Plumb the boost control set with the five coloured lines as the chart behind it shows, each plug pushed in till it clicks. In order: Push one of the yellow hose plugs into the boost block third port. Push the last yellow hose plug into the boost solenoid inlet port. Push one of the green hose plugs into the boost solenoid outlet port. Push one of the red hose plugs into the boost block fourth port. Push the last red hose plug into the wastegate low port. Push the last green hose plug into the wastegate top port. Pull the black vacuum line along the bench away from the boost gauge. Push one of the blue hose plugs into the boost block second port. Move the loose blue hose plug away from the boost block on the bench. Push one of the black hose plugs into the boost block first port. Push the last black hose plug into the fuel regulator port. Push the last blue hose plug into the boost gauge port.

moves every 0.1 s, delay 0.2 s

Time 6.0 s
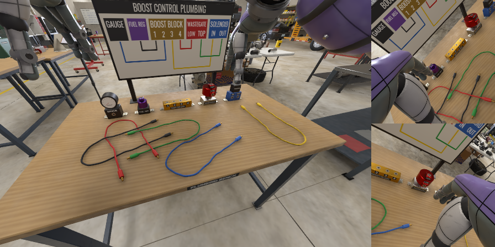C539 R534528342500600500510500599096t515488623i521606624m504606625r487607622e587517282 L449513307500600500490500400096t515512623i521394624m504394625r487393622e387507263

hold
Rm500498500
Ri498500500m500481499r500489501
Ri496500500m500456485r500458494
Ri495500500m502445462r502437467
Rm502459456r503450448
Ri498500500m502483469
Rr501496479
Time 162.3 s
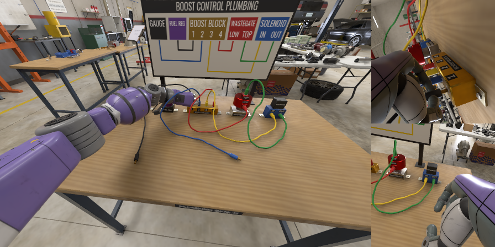C539 R608547296461591512528500596014t517527606i517568608m506544574r490540566e623535199 L509578394542537583410502544001t518465606i519443609m507454562r490456555e436551301

Lt501488494m500500501r500501501
L499502500t501487493
Lt501485492i504516490
Lt501482490i504518488
Lt502480488i505520486
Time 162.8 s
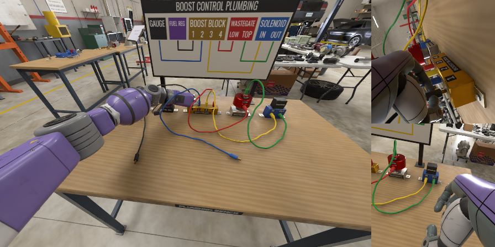C539 R608547296461591512528500596014t517527606i517568608m506544574r490540566e623535199 L509579394542537583410502544002t519465606i518443609m507454562r490457556e436552301

Lt502478486i505522484
Lt503476484i506523482
hold
L500502501499500502500
L501501501497500503500
L501501502496500504500
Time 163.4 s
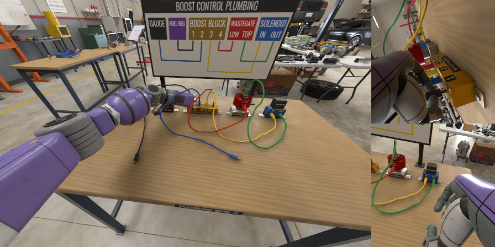C539 R608547296461591512528500596014t517527606i517568608m506544574r490540566e623535199 L509579394542537583410502544001t518465606i518443609m507454562r490457556e436551301

L500501502497500504500
L499503501
L498505501
L498508501
L498509502
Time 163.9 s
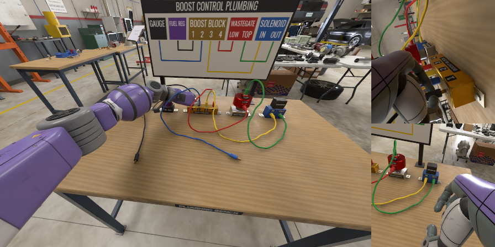C539 R608547296461591512528500596014t517527606i517568608m506544574r490540566e623535199 L509579394540543581410499544001t518465606i518443609m507454562r490457556e438549302

L497510502
L497511501
L497513501
L497514501
L497514501
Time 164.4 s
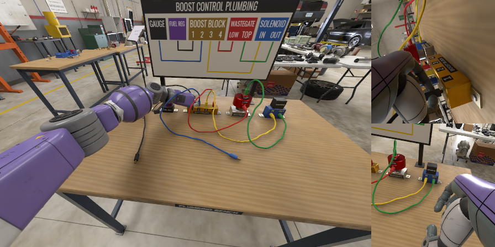C539 R608547296461591512528500596014t517527606i517568608m506544574r490540566e623536199 L509581395540542581410499544001t517464606i518443609m507454562r490457556e439550302

hold
hold
L498507501t502485492i503516490
L500505501t500497499i500503499
L500504501t500501500i500499500
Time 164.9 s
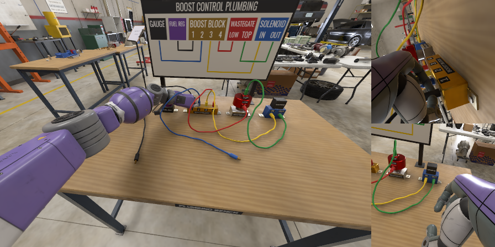C539 R608547296461591512528500596014t517527606i517568608m506544574r490540566e623536199 L509582395540542581410499544001t517464606i518443609m507454562r490457556e440550302

Lt500502500
L499502500t501502500i500499500
L499500499500500500500t501503500i500499500
L497498496t500508501i499492499m500501503r500501503
L496497492t500507500i499490498m500501506r500501505
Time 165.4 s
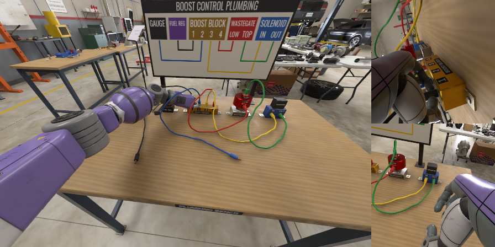C539 R608547296461591512528500596014t517527606i517568608m506544574r490540566e623535199 L509582394539543581410499544005t517467606i518440610m507454562r490457556e439550301

L492496487t500504500i499493498r500501505
L486495483i500499499m500500506r500501506
L479494482m500501505r500501505
L473494484m500501505r500501504
L469494487
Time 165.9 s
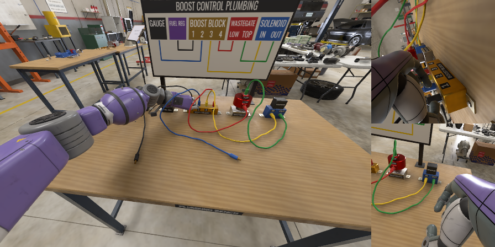C539 R608547296461591512528500596014t517527606i517568608m506544574r490540566e623535199 L504581388539543581410499544015t517474606i517431607m507456570r490459563e425549298

L466494489
L462494489
L458494489
L453494488
L451493487499500500500
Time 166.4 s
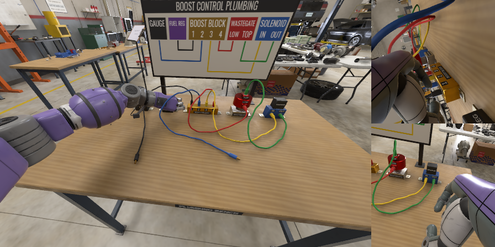C539 R608547296461591512528500596014t517527606i517568608m506544574r490540566e623535199 L483577381539543581410499544014t517474606i517432607m506456574r490460566e408548290

L453494486496499501500
L462496484492499501500
L475499482485497503500
L486502478479495505500e490478493
L495504475475494506500e495475498
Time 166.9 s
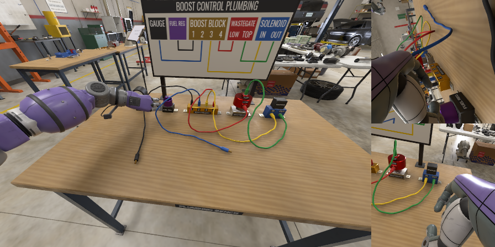C539 R608547296461591512528500596014t517527606i517568608m506544574r490540566e623535199 L462575373537550578409501542014t517474606i517432607m506456574r490460566e395543280

L497506472473494506500
L499509469472494507500
L499509468472493507500
L499509467472493506500
L498510466471493506500
